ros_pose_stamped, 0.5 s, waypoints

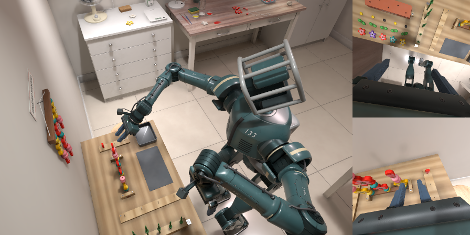R 593 -304 155, 71 0 -71, -1 -100 -1, 31. L 416 206 369, 0 0 -100, 0 -100 0, 110. Base. Camera 633 484 1165, -27 -59 -76, -91 40 0
right_pose: {position: {x: 0.5927, y: -0.3036, z: 0.1547}, orientation: {x: -0.924, y: 0.008, z: -0.382, w: 0.003}}
right_gripper: {position: 0.0314}
left_pose: {position: {x: 0.4157, y: 0.2064, z: 0.3687}, orientation: {x: -1.000, y: -0.001, z: 0.001, w: 0.000}}
left_gripper: {position: 0.1100}
base: {forward: 0.0000, left: 0.0000, turn_left: 0.000}

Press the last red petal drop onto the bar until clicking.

right_pose: {position: {x: 0.6442, y: -0.3719, z: 0.0876}, orientation: {x: -0.924, y: 0.008, z: -0.382, w: 0.003}}
left_pose: {position: {x: 0.4160, y: 0.2064, z: 0.3684}, orientation: {x: -1.000, y: -0.001, z: 0.001, w: 0.001}}
base: {forward: -0.0002, left: 0.0001, turn_left: 0.000}
